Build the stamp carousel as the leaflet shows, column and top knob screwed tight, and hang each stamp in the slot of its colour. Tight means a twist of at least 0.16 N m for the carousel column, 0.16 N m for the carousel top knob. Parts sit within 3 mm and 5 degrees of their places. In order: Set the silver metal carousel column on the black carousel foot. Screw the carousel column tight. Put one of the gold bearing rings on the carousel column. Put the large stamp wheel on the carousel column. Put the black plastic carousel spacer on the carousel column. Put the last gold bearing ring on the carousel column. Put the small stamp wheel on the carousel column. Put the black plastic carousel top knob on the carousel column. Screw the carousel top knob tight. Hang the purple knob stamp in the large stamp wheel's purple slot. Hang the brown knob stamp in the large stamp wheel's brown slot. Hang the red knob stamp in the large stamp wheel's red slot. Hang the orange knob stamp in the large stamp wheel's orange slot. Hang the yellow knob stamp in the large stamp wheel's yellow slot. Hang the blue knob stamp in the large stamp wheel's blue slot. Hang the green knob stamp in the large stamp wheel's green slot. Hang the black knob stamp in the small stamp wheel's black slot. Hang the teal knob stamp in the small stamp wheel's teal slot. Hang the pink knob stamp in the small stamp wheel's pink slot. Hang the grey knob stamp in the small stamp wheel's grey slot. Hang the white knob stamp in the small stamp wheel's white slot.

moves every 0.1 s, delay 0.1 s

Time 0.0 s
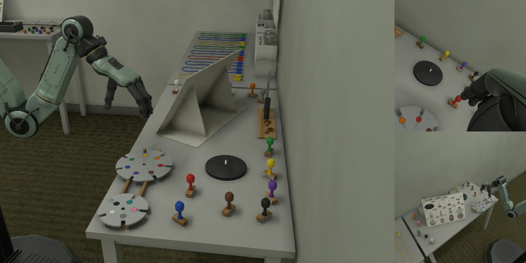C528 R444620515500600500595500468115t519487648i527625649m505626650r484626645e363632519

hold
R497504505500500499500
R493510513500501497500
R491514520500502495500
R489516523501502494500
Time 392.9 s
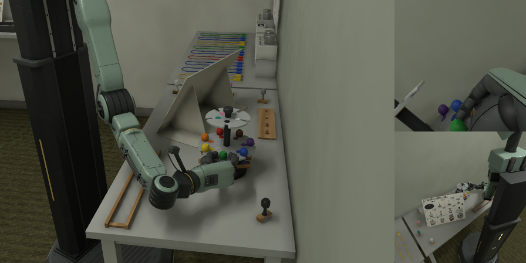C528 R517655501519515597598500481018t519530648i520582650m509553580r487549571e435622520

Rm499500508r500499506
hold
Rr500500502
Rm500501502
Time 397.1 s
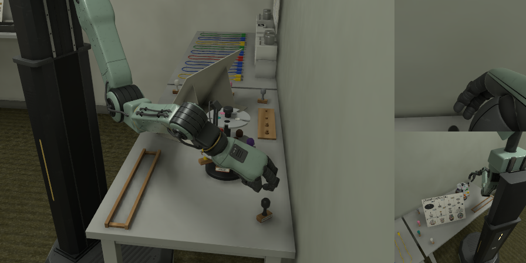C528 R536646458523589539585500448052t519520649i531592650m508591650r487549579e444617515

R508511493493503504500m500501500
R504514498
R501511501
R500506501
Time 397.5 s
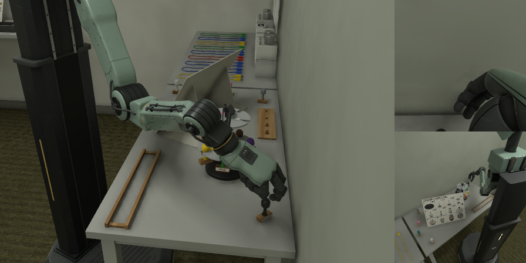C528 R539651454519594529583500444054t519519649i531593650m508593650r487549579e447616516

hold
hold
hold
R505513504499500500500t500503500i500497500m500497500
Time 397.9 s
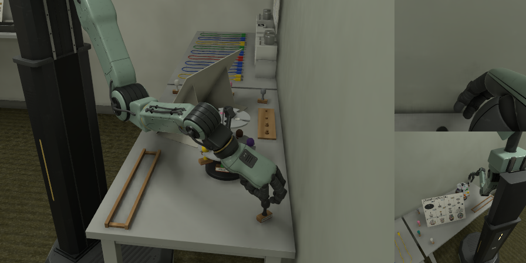C528 R539652455519594529583500444054t519519649i531593650m508593650r487549579e447617516

R509525508t500507500i500493500m500494500
R509526509t500510500i500490500m500491500
R507520507t500511500i500489500m500490500
R504513504t500511500i500489500m500489500
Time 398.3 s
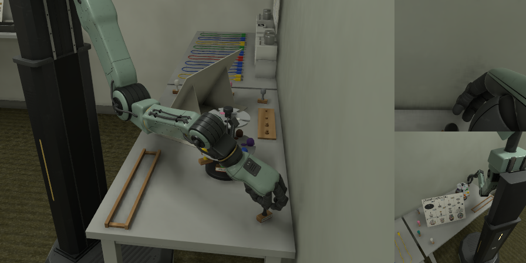C528 R542661458519594528583500444038t520527649i531584650m508585650r487549579e447617518

R501507502t500510500i500489500m500489500
Rt500509500i500495500m500494500
Rt500503500i500495500m500495500
Rt500501499i499498499m500499499
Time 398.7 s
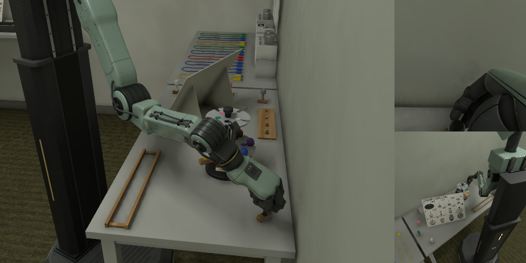C528 R543664458519594528583500444018t520537649i531575650m508575650r487549579e447618519

Rt500504498i499496499m500498499r500500499
Rt501510497i499495498m500497498r500500496
Rt501511497
R500497500i499494499m500496499r500500496
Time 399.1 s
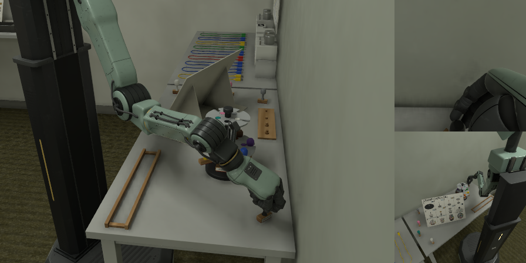C528 R543664458519594528583500444017t519537648i531573650m508574649r487549578e447618519

R500492500r500500497
R500484500r500500497
R500476500i499494498r500501497
R500470500
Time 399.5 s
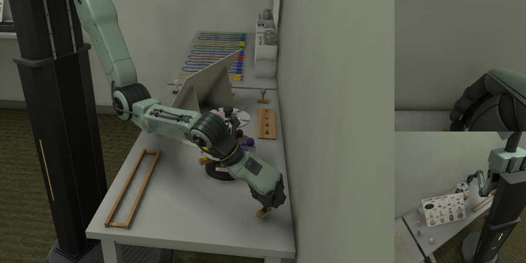C528 R543659458519594528583500444016t519538648i531573651m508574650r487549573e447618519

R500470500t502509498r500501497
R501481500
R501493500r500501497
hold
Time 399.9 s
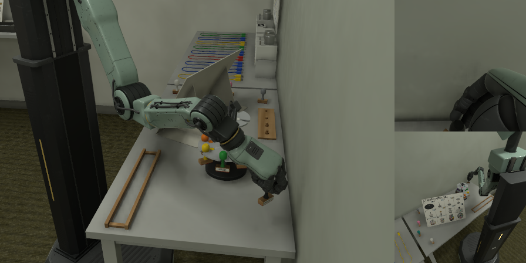C528 R543649458519594528583500444016t519537648i531573650m508574650r487550569e448617518

hold
R491491512500498500500
R481481525500496500500r500501499
R474473535501494500500
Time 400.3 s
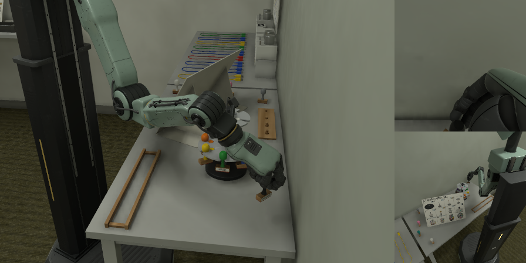C528 R541646462519594528584500446016t519537648i531573650m508574650r487551568e448617519

R470469541501493500500
R468468544501492500500
R468468544501492501500
R471471542502492501500
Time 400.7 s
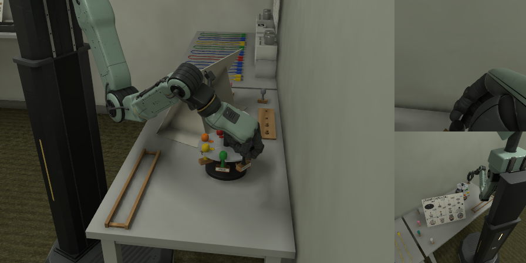C528 R527633480517594529589499454016t519537648i531573650m508574650r487552567e440623527

R475476539502493501500
R483488532501495501500
R491498524
R497502513502498501500
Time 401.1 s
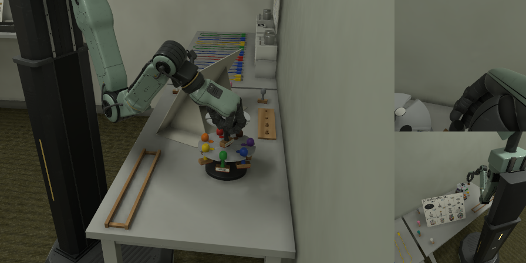C528 R518625495514594530592499461016t519537648i531573650m508574650r487552567e435626533

hold
hold
hold
R500500508500501500500
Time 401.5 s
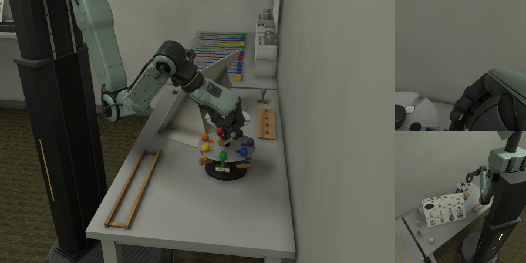C528 R517625497513594532593500462016t519537648i531573650m508574650r487552567e434627535

R501501516
R502501517
R502500515
R502501512
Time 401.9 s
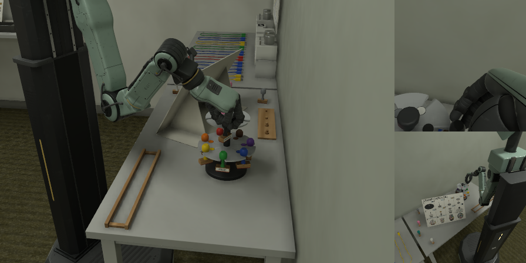C528 R518625502513594532592500461016t519537648i531573650m508574650r487552567e433628538

R502500511
R501500509
R501501506
R504501503
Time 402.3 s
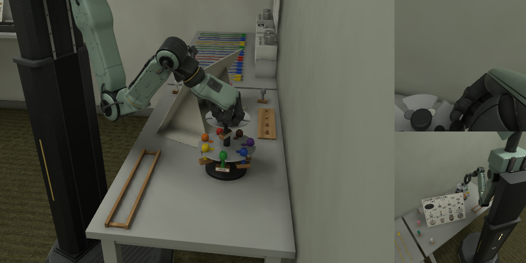C528 R518626507513594532592500461016t519537648i531573650m508574650r487552567e432628540

R507500501t503509498m499495498
R509500500500499500500
R510500500500495499500
R512500501500487499500
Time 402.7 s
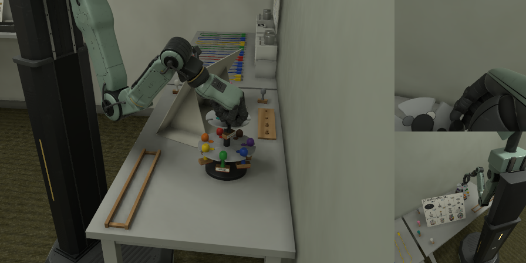C528 R522626508513594532593500463016t520537649i531573650m508572649r487552567e433628540

R513500501500479500500m500497499
R513500502500476500500
R511499503500477500500
R509499504500481500500
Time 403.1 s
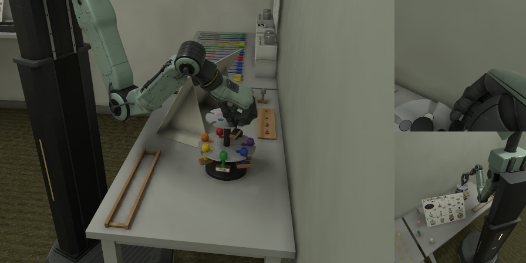C528 R527626509502594534600500493016t520537649i531573650m508572649r487552567e441625533

R507499504500485499500
R504500503500491499500
R502502501t501509498
hold
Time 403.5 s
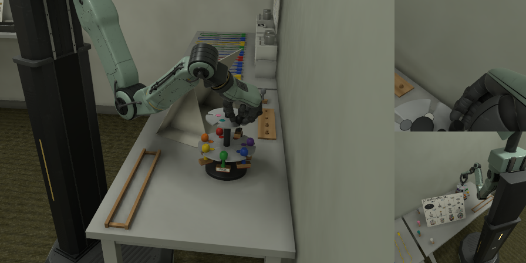C528 R529626510496594534599499512016t520537649i531573650m508572649r487552567e447621529

hold
hold
Rt500505499i500497499m500499499
Rt501500500i500499500m500499500
Rt500499500i500501500m500501500
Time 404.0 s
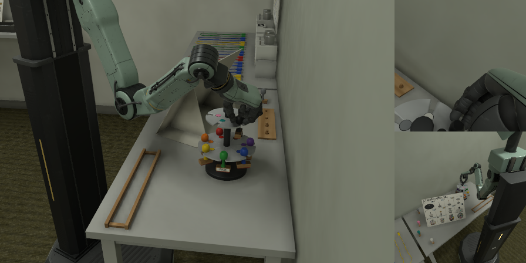C528 R529627510497594534599499512016t520537649i531573650m508573649r487552567e447622529

hold
Rt500499500i500501500m500502500
Ri500502500
Rt500495500i500505500m500506500r500500501
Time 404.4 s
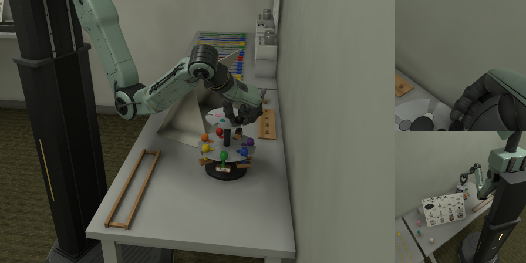C528 R529627510497594534599499512019t520535649i531574650m508574649r487552567e447622529

Rt500492500i500509500m500509500r500498506
Rt500490500i500511500m500511501r500497508
Rt500490500i500512500m500511501r500497508
Rt500491500i500510500m501510500r500499506
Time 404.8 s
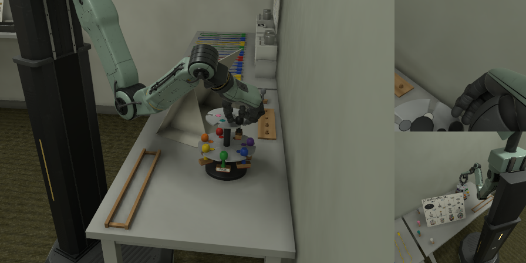C528 R529627510497594534599499512036t520528649i531583650m508583650r487549572e447622529

Rt500495500r500500504
Rr500500503
Rm500501500
hold
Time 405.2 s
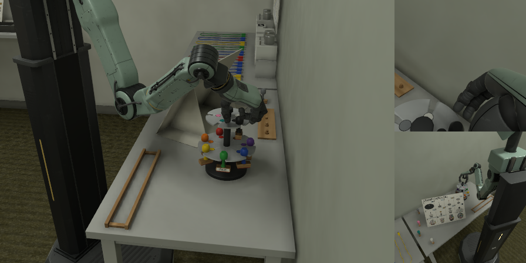C528 R529627510497594534599499512054t520520649i531593650m508593650r487548579e447622529

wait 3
R500497499
R501492496
R502485498
R502479503501500499500
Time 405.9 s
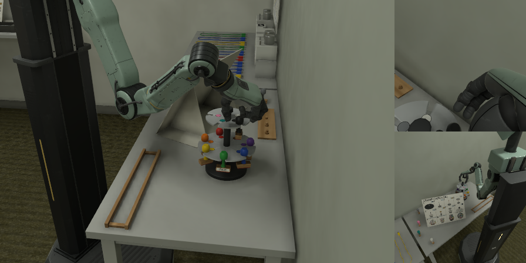C528 R529625510497594534599499512054t520520649i531593650m508593650r487548579e447621528

R502477518502500497500
R500478539503500494500
R499482554504500492500
R498485560504500491500
